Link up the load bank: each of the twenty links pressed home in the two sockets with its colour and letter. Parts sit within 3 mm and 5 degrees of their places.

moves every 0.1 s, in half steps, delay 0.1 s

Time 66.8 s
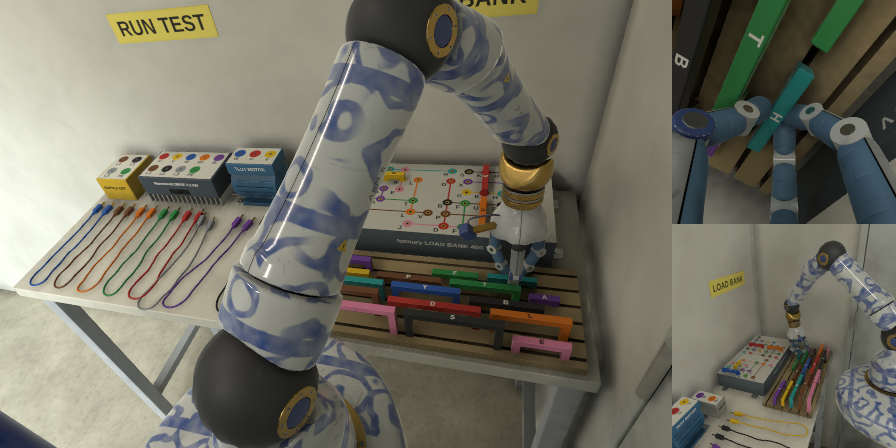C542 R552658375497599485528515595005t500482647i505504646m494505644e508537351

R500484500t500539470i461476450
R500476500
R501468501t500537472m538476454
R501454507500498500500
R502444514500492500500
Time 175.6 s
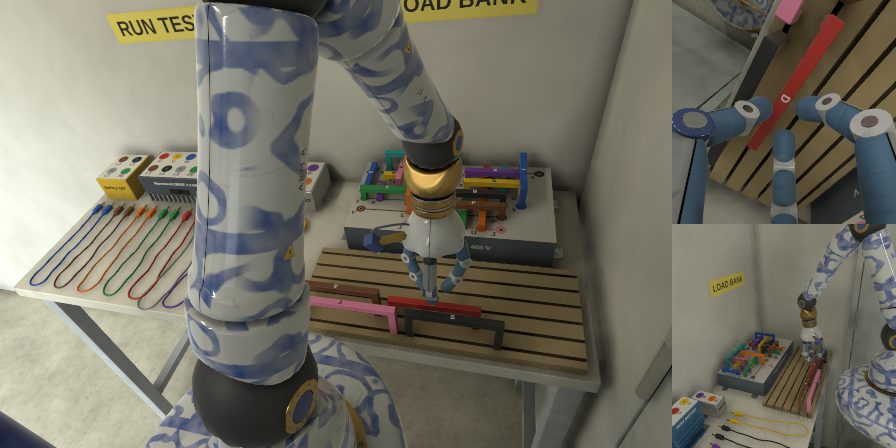C542 R516641360497599486528514595022t500481647i516509646m484510646e486514331

R501532501
R501540501501502501500
R501534501t500501500
R501522504t500505500i496498500m504498500
R502512509
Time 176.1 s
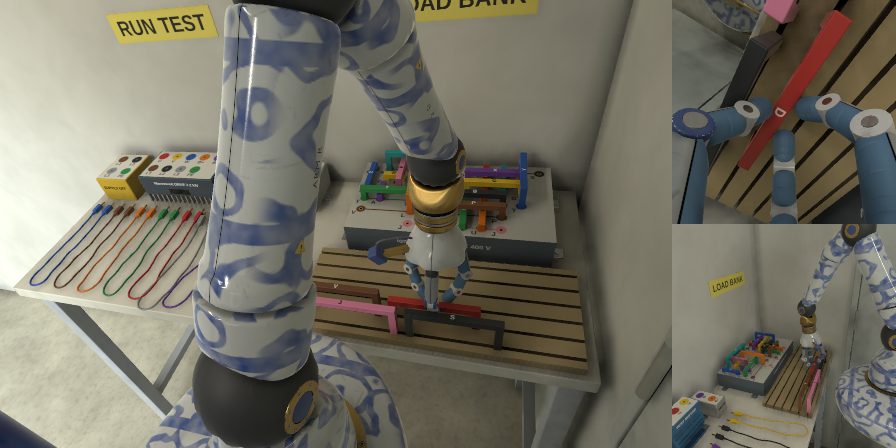C542 R516649361496599486529514595020t500482647i516509647m484509646e490518337

R502506509t500501500i496498500
Ri501500500m504497500
Rm504497500
Rm504497500
Rm505496500
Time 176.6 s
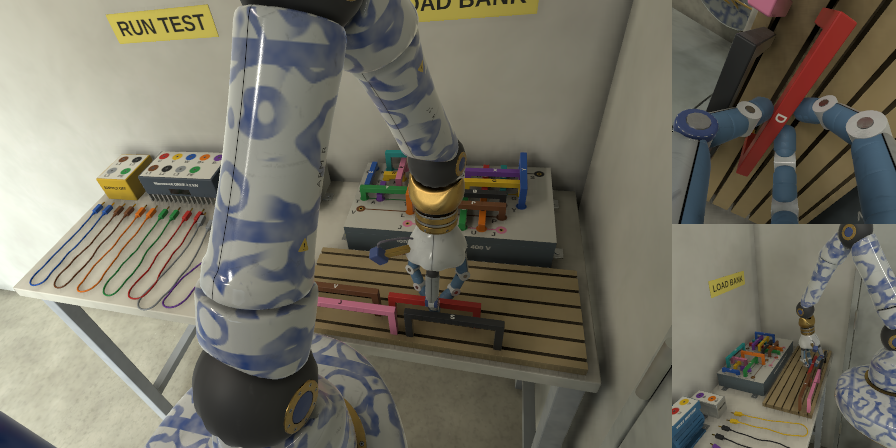C542 R516650362496599486529514595017t500482647i515509647m489508647e490519338

Rm505496499
Rm506495499
Rt500503499i498499499m503497498
R500496500t500519490i478487486m523486483
R500490500t500533478i463479468m537477462
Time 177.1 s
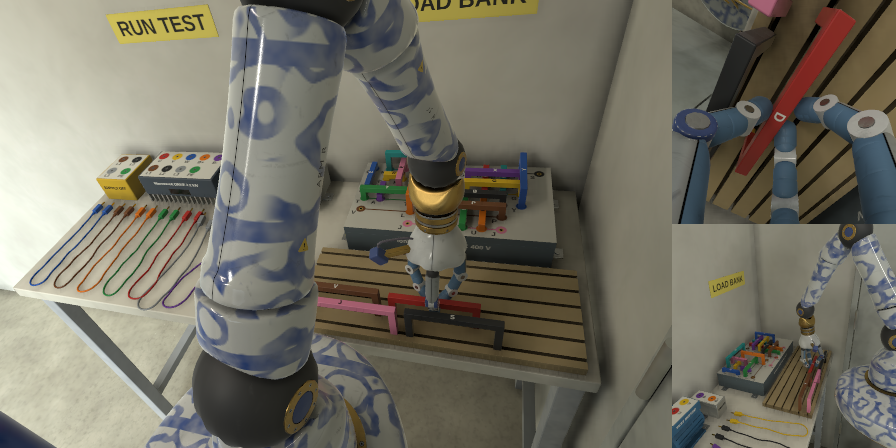C542 R516650362496599486529514595010t500483647i511507645m494506647e490519338

R500480503t500539469i461477457m541474448
R500470503i466478462m537474452
R503458506500498500500t500537471i465478461m537475452
R504444513500494500500m537474452
R507434531501476501500i465478461
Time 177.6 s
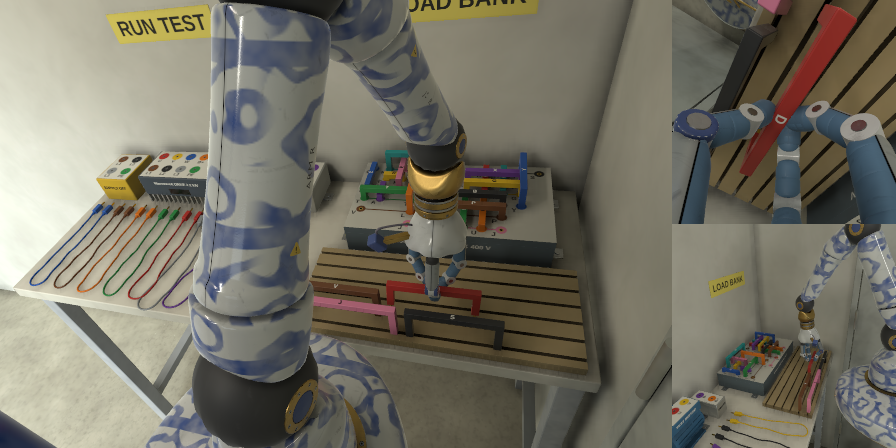C542 R517641363497599486527514595004t500485645i507506642m497506645e486515332

R514432557503452503500
R519440577504436502500
R523452590506432503500
R524464597507430505500
R524472600507432505500
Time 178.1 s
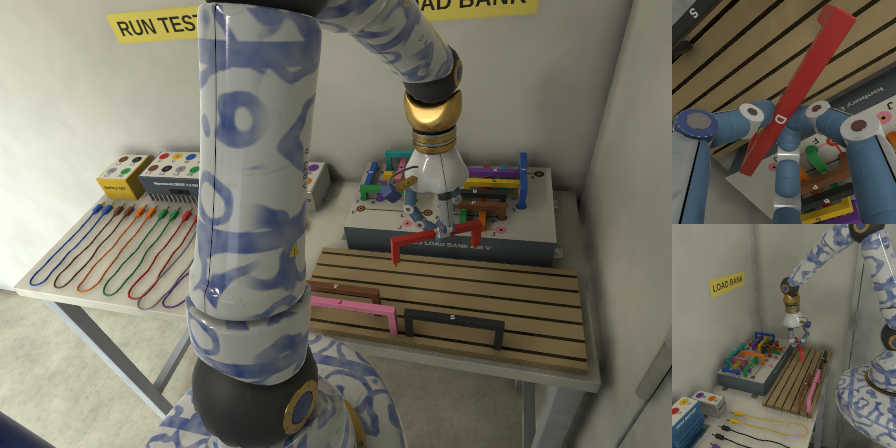C542 R522626384500599489473510596004t500485645i507506642m498506645e487516334

R524480600507432505500
R525488599508432503500
R525496596508430503500
R521504589508432503500
R519518577508432503500
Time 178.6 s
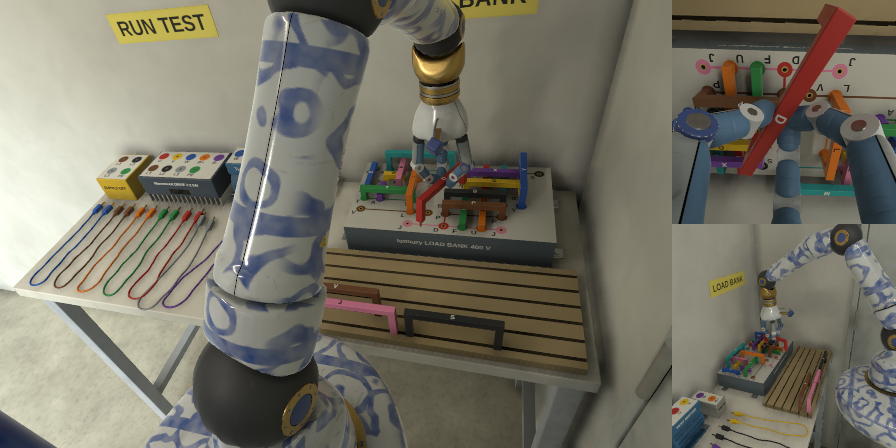C542 R528624410501600495421504561004t500485645i507506642m498506645e496526346

R517534563508434503500
R512542543507448502500
R506542522506472500500
R501530507
hold
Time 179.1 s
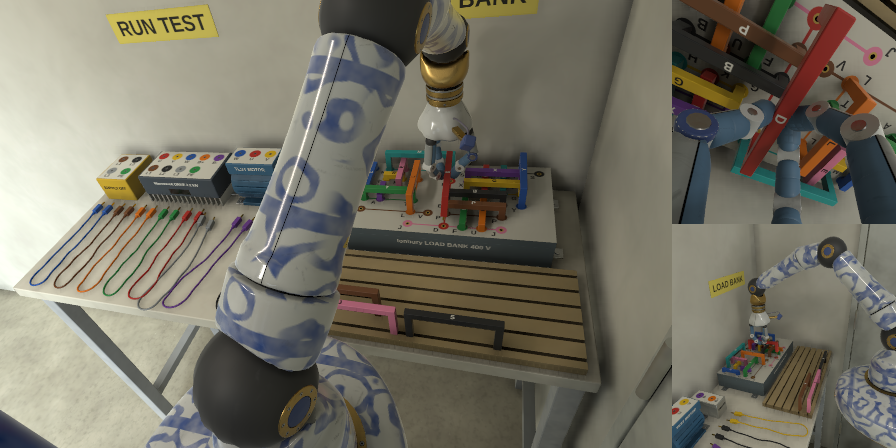C542 R531633420501600500404501528004t500485645i507506642m498506645e503535352

R500502497
hold
hold
R500500500
hold
R499504501503506492500
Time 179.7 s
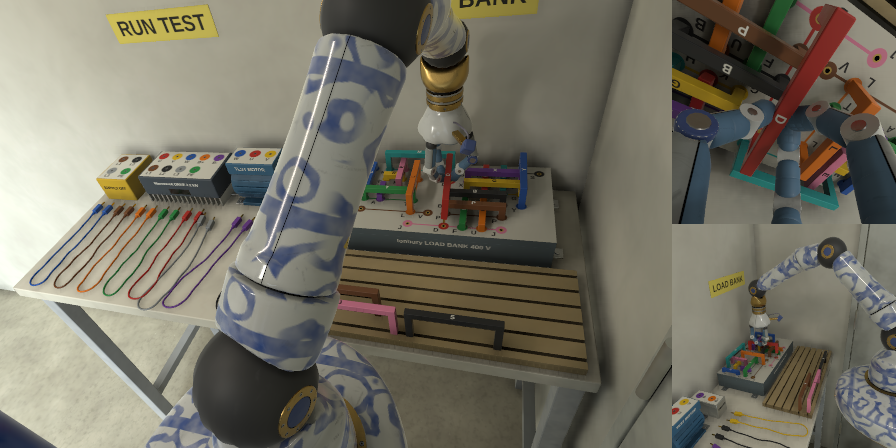C542 R531633420501600500404501529004t500485645i507506642m498506645e503534352

R497508503506510486500
R497508503
R500506500502502496500
R500508500
R499508501
